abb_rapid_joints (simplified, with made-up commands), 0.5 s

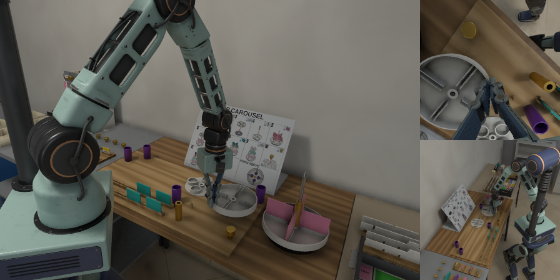R joints -24 35 4 120 -6 26 114, 395 194 77, 0 0 -100, -99 -17 0, 3. Torso joints 368. Base. Camera 159 -562 639, 25 88 -40, 97 -26 5
MoveAbsJ [-24.5,34.9,4.2,119.9,-6.0,25.5,113.5], v10, fine, tool0;
g_MoveTo 3.0;
Set_torso [367.8];
Set_base [0.0,0.0,0.0];

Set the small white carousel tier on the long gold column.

MoveAbsJ [-19.6,24.0,6.7,111.7,-4.2,44.5,108.7], v300, fine, tool0;
g_MoveTo 0.0;
